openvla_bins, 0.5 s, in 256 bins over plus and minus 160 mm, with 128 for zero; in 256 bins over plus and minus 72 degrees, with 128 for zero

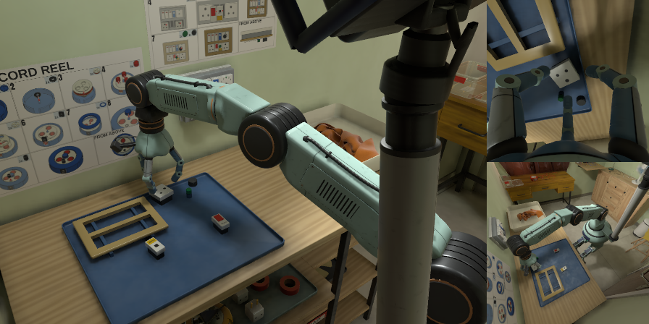R -221 46 1060, -1 85 53, 19 -51 84, 64, tips 0 -40 147, 35 20 147, -35 20 147. Base. Camera 663, 1 -85 -53

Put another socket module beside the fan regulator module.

128 138 132 127 128 128 115 128 128 128 128 128 128 128 128 128 128 128 128
